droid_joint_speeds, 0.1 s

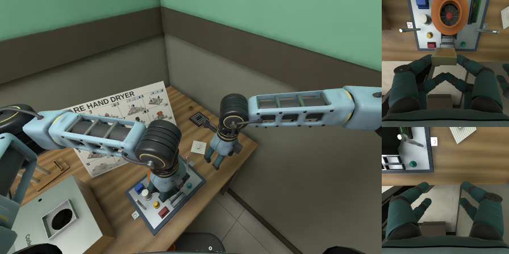R joints 99 38 -108 119 -90 76 -55, 375 -98 986, 1 0 -100, 70 -71 1, 58, tips 18 -38 130, 19 37 131, -19 37 131, -19 -37 131. L joints 80 32 -87 136 -97 95 58, 264 59 1013, 1 0 -100, 71 -71 1, 36, tips 19 24 130, 19 -28 131, -19 -4 124, -19 5 125. Torso joints 764. Base. Camera 115 3 1460, 64 0 -77, 1 -100 0

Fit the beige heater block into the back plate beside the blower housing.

[0.04, 0.02, 0.01, 0.14, -0.03, 0.01, 0.13, 0.47, 0.000, 0.000, 0.000, 0.000, 0.000, 0.000, 0.000, 0.000, 0.000, 0.000, 0.000, 0.000, 0.01, 0.00, 0.01, 0.13, -0.01, 0.02, 0.12, 0.81, 0.000, 0.000, 0.000, 0.000, 0.000, 0.000, 0.000, 0.000, 0.000, 0.000, 0.000, 0.000, 0.000, 0.012, -0.002, 0.00]
